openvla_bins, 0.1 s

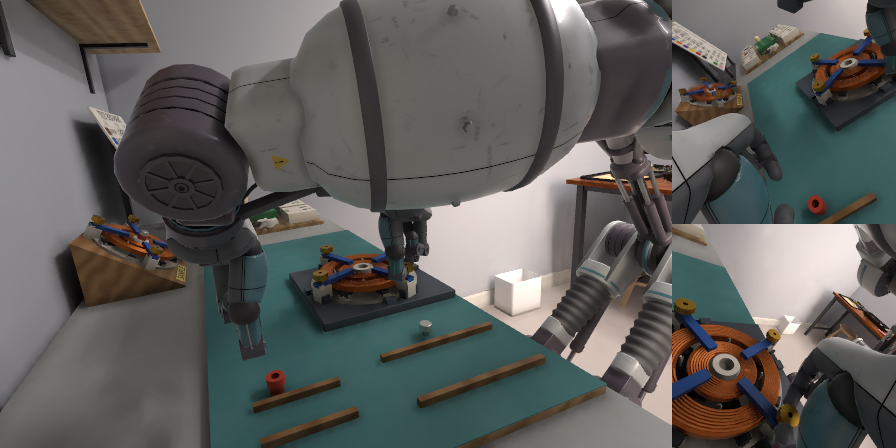R 121 83 633, 12 95 28, 48 -30 82, 9, tips 25 37 133, 26 77 135, 9 56 79. L -99 131 429, 9 97 24, 34 20 -92, 17, tips 24 -32 133, 26 -85 135, 9 -54 93. Base. Camera 313, -9 -97 -25

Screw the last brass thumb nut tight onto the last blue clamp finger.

128 128 127 132 168 139 0 128 128 128 128 128 128 128 128 128 128 128 128 128 128 128 36 128 128 128 128 128 128 128 128 128 128 128 128
